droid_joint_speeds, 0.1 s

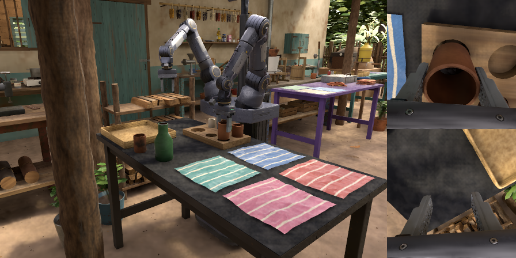R joints -2 19 10 106 -26 62 -35, 419 -189 242, 0 0 -100, 87 -50 0, 51. L joints 6 29 -6 118 -32 33 16, 389 272 94, 0 0 -100, 0 -100 0, 59. Torso joints 539. Base. Camera 1348 1260 480, -59 -76 -27, -79 62 -1

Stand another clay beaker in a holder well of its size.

[0.00, 0.00, 0.00, 0.00, 0.00, 0.00, 0.00, 0.54, 0.00, 0.10, -0.04, 0.01, -0.05, -0.12, 0.05, 0.51, 0.000, 0.000, 0.000, 0.00]
